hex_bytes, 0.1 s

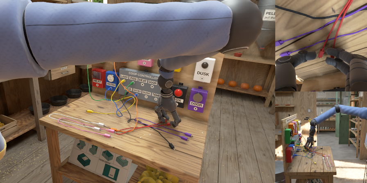R 213 522 880, 22 96 17, -59 -1 81, 26, tips 0 -25 159, 15 24 160, -15 24 160. Base. Camera 542, 3 37 93, 100 -8 0

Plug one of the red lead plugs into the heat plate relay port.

80D7FD819800800800DEC8008128008007E88008007E9800800800800
